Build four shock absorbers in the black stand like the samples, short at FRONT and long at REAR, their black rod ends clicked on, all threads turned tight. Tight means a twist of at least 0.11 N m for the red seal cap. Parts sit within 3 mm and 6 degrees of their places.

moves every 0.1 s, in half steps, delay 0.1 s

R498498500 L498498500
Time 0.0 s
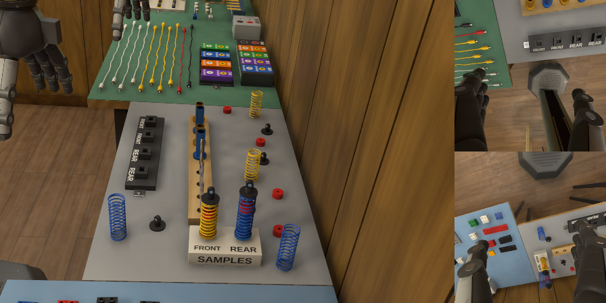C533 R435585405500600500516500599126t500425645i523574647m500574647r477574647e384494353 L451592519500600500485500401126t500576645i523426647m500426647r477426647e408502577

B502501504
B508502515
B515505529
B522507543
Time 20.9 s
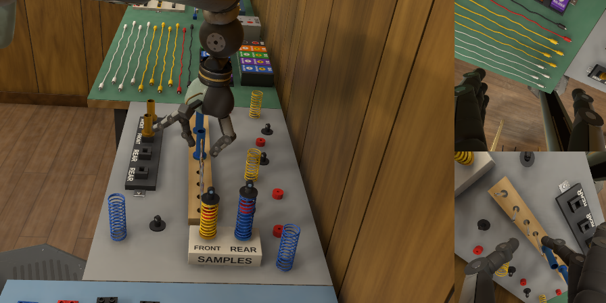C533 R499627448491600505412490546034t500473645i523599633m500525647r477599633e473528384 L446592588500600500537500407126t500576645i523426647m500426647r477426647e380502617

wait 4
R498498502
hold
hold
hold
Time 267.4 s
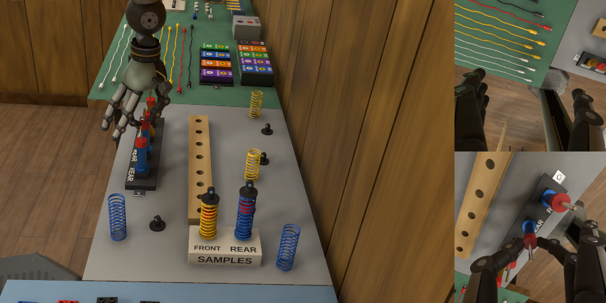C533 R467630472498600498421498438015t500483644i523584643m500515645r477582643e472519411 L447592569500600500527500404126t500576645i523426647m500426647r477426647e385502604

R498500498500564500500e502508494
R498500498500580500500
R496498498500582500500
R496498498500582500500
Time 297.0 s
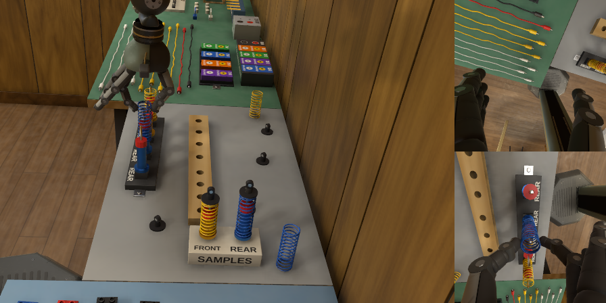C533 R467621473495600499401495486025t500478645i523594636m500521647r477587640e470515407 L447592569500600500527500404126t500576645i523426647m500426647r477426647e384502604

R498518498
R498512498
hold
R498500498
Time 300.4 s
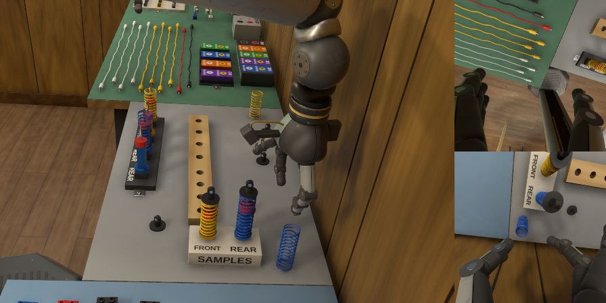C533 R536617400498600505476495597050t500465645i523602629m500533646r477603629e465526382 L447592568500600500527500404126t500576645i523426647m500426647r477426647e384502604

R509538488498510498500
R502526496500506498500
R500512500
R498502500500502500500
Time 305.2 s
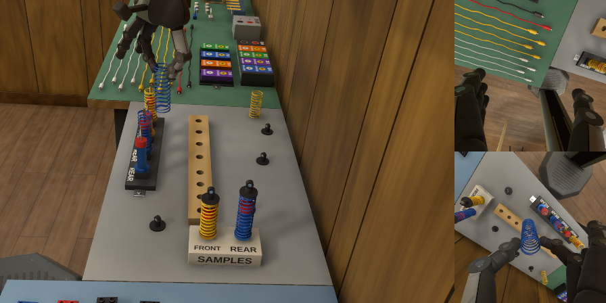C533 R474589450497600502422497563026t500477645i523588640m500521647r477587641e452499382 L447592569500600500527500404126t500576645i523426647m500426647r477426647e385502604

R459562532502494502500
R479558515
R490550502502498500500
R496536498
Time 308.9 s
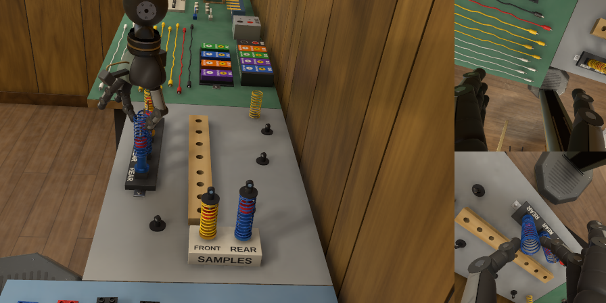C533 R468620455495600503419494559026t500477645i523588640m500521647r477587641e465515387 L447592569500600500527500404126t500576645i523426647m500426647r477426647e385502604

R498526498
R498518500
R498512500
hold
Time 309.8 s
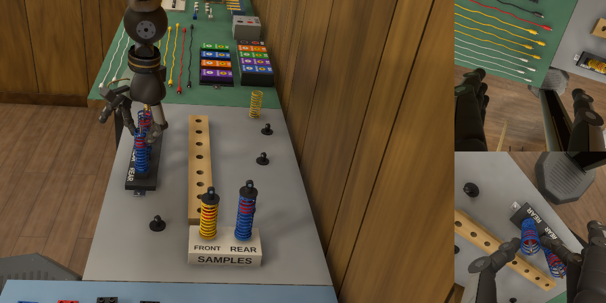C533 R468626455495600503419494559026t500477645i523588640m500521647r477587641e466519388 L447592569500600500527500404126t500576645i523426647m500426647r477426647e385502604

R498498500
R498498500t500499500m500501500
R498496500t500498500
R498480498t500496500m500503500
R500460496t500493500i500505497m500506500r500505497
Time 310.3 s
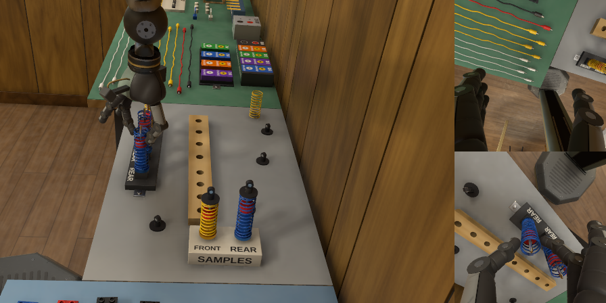C533 R468625455495600503419494559030t500475645i523588640m500523647r477587641e466518387 L447592569500600500527500404126t500576645i523426647m500426647r477426647e385502604

R503442484500496500500t500493500i500510493m500507500r500510493
R508440464500490500500i500510492r500512492
R521468431500482500500i500508494r500510492e463490440
R532506400500472500500i500506495r500507494e461514426
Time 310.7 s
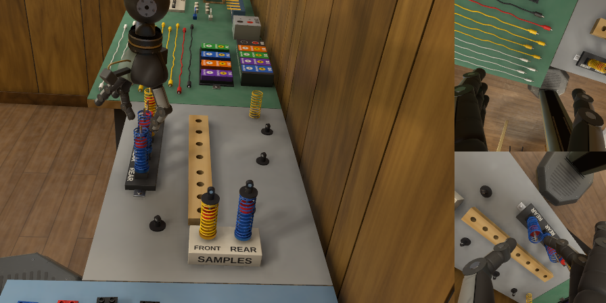C533 R470615447495600503415494553043t500469645i523598633m500529647r477598633e459514378 L446592569500600500527500404126t500576645i523426647m500426647r477426647e385502604

R537540392500464500500i500505496e466540423
R534560400500462500500e475560433
R526572417500464498500e484562455
R519576435500468498500r500501499e491562468
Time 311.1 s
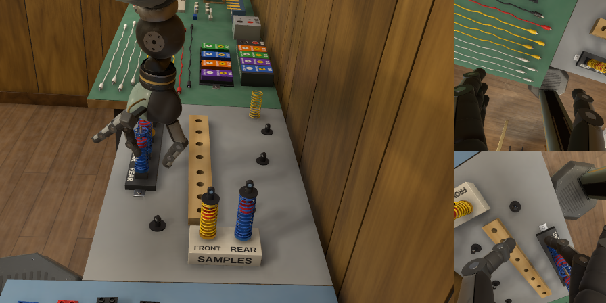C533 R477627425494600502404493528044t500468645i523603629m500530647r477602630e453525363 L447592568500600500527500404126t500576645i523426647m500426647r477426647e385502604

R510570459500476498500e499556484
R505560478500484498500e504550492
R502544490498490498500e508534500
R500530498
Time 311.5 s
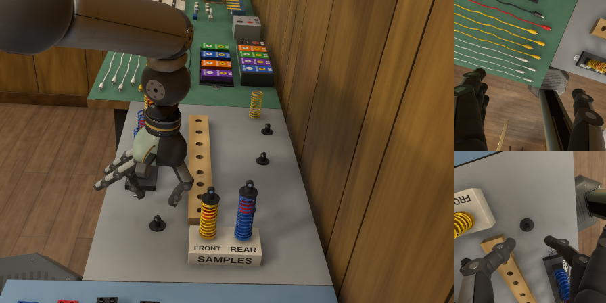C533 R479640419494600501401494515044t500468645i523603629m500530647r477603629e453536360 L447592568500600500527500404126t500576645i523426647m500426647r477426647e385502604

R498514502500498500500
hold
hold
hold
hold
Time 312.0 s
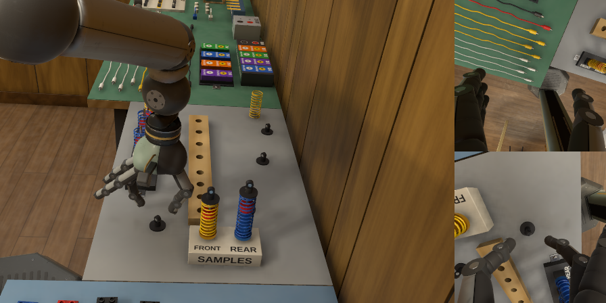C533 R479642419494600501401493514044t500468645i523603629m500530647r477603629e453537361 L447592568500600500527500404126t500576645i523426647m500426647r477426647e385502604

R500512498t500505499m500496499
R500526498t500506499m500494499e504524500
R498532498m500494500e504530500
R498534498t500505500m500495500e506524504
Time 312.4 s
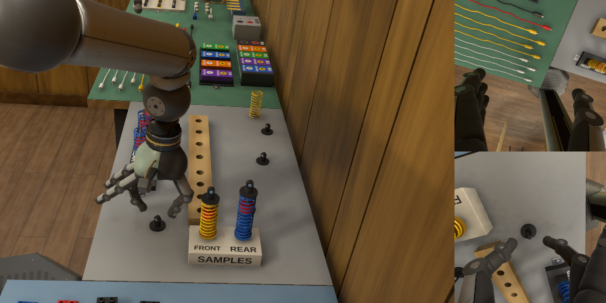C533 R479647419493600501401493514035t500472645i523603629m500525646r477603629e454540361 L447592568500600500527500404126t500576645i523426647m500426647r477426647e385502604

R498526500t500505500m500496500e508510508
R498518502m500495500
R498508500t500505500m500495500
R498504500t500504500m500495500
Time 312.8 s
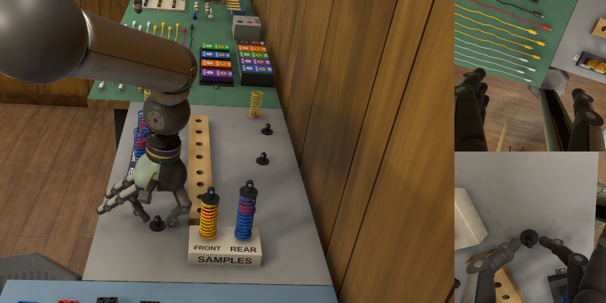C533 R479652419493600501401493514025t500477645i523603629m500520647r477603629e455542362 L447592568500600500527500404126t500576645i523426647m500426647r477426647e385502604

Rt500504500m500495500
Rt500504500m500495500
Rt500504500m500495500
Rt500504500m500495500
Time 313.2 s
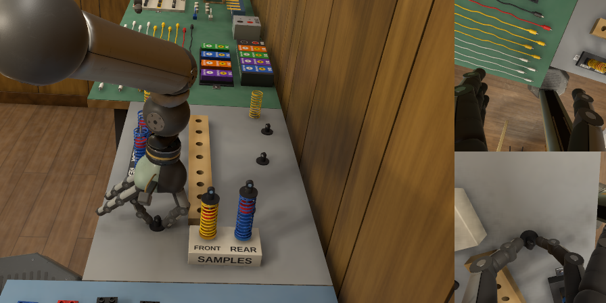C533 R479652419494600501401493514015t500481645i523603629m500515647r477603629e455542362 L447592568500600500527500404126t500576645i523426647m500426647r477426647e385502604

Rt500504500m500495500
R498496500t500504500m500495500
R498482500t500501500m500499499
R498466502500502498500t500503499i500499501m500494497r500498502
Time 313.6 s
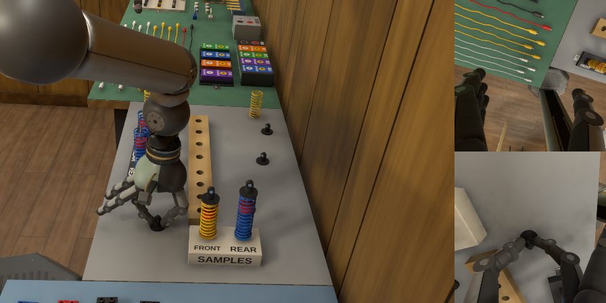C533 R480650419494600501401493514010t500484645i523603629m500512647r477603629e455542362 L447592568500600500527500404126t500576645i523426647m500426647r477426647e385502604

R496446506500506498500t500506497i500495504m500490495r500495504
R495430512500510500500i500492506r500494505
R495412530500514502500r500494505e504458510
R492406548500518502500t500506498i500494505r500494505e515450527
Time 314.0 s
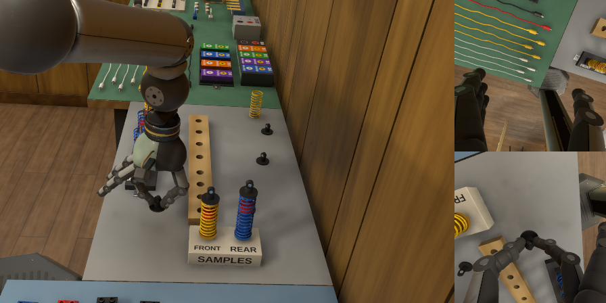C533 R479636422494600502402494521009t500484644i523595635m500511646r477597633e453536361 L447592568500600500527500404126t500576645i523426647m500426647r477426647e385502604

R489410569500522500500i500493504m500491497r500494505e524448541
R488418585498526500500i500493504r500493505e535448558
R486430597500528500500i500493504r500493504e539448572
R483444603500528502500i500493504r500493504e538440586
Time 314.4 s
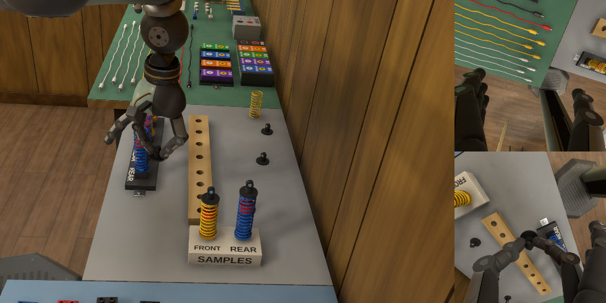C533 R477618440495600502408495539009t500484645i523588639m500511646r477590639e459525372 L447592568500600500527500404126t500576645i523426647m500426647r477426647e385502604

R483456607500528502500i500493504r500493504e536444594
R483464611500530500500i500493504r500493504e534462597
R483472615500532500500i500494503r500493503e535480599
R483480617502530500500e531488605
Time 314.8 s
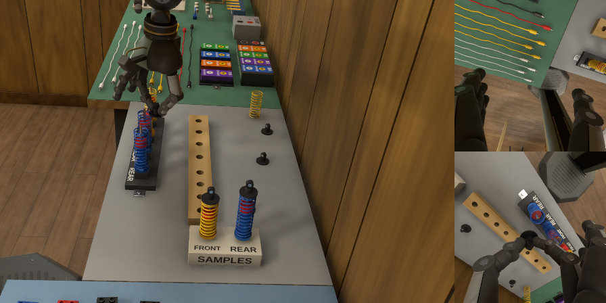C533 R474610464495600503419495558009t500484645i523580644m500511646r477581644e467515393 L447592569500600500527500404126t500576645i523426647m500426647r477426647e385502604

R483488617502530500500r500496502e525494607
R483494617502528500500e521504607
R483504613500526502500e515508607
R485510605500522500500
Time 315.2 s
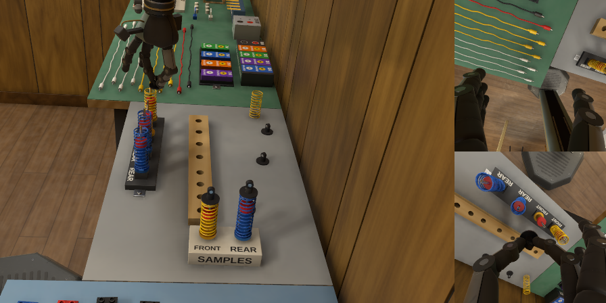C533 R471609490496600504433494574009t500484645i523578645m500511646r477578645e471515416 L447592569500600500527500404126t500576645i523426647m500426647r477426647e385502604

R486516593502518500500
R487522577502514500500
R490526554502510500500
R494528538502508498500
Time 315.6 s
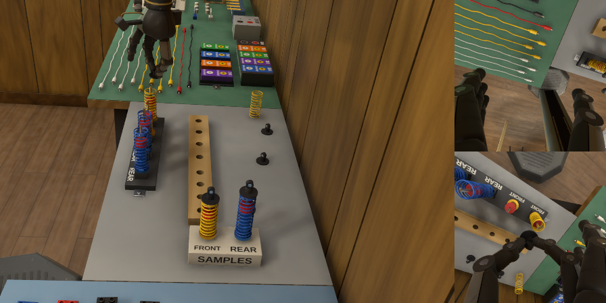C533 R469613506496600504441494581009t500484645i523578645m500511646r477578645e472518431 L447592569500600500527500404126t500576645i523426647m500426647r477426647e385502604

R495524520
R496518508502502500500
R498510502
R500504500
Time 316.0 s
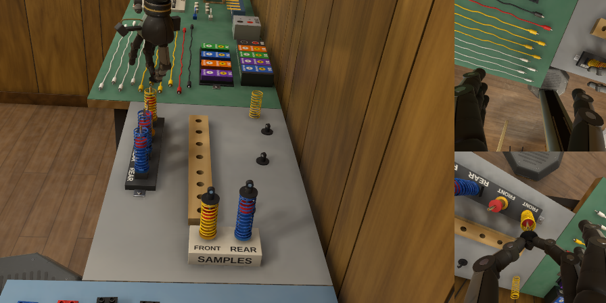C533 R468619511496600505444494582009t500484645i523578645m500511646r477578645e472522437 L447592569500600500527500404126t500576645i523426647m500426647r477426647e385502604

hold
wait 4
R500498496
hold
R498498496
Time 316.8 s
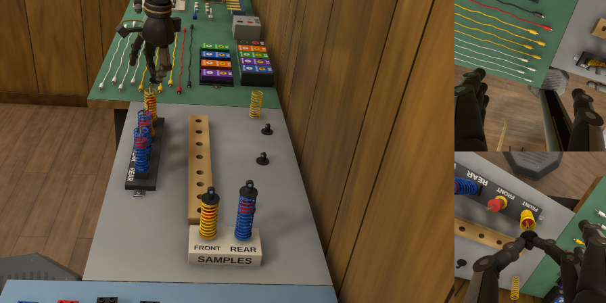C533 R468619511496600505444494582009t500484645i523578645m500511646r477578645e472523437 L447592569500600500527500404126t500576645i523426647m500426647r477426647e385502604

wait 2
R494500494498502498500
R488504491
R485504489498500498500
R485504489500500498500
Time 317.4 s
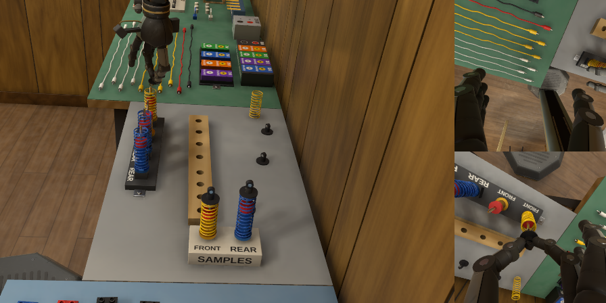C533 R467620510497600504444495583009t500484645i523578645m500511646r477578645e472523437 L447592569500600500527500404126t500576645i523426647m500426647r477426647e385502604

R490504492500502498500
R492506494
R494506496
R496506496500500498500
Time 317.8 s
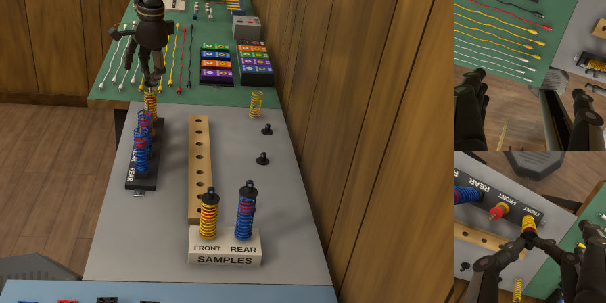C533 R465621509499600504445496583009t500484645i523578645m500511646r477578645e472523437 L447592569500600500527500404126t500576645i523426647m500426647r477426647e385502604

R498506498
R500506498
R500504496
R498504496e498498504
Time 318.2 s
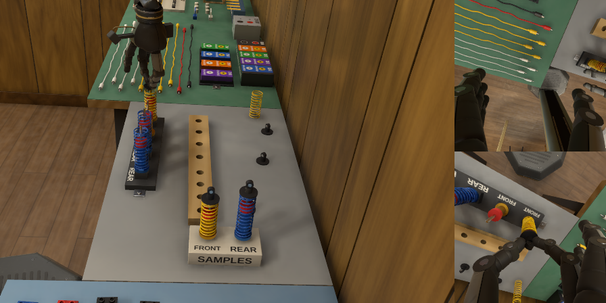C533 R465622509499600504445497583009t500484645i523578645m500511646r477578645e472524438 L447592569500600500527500404126t500576645i523426647m500426647r477426647e385502604

hold
hold
hold
R500502498
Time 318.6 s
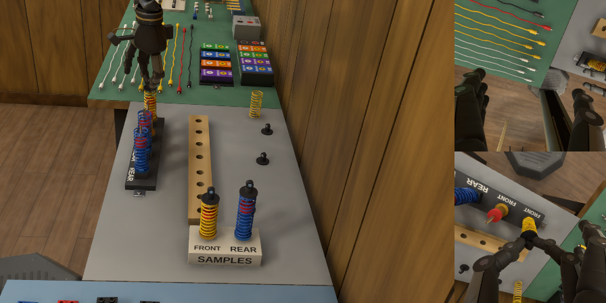C533 R465623509499600504445497583009t500484645i523578645m500511646r477578645e472524438 L447592569500600500527500404126t500576645i523426647m500426647r477426647e384502604

R500506498
R498510496
R496512494
R496514494
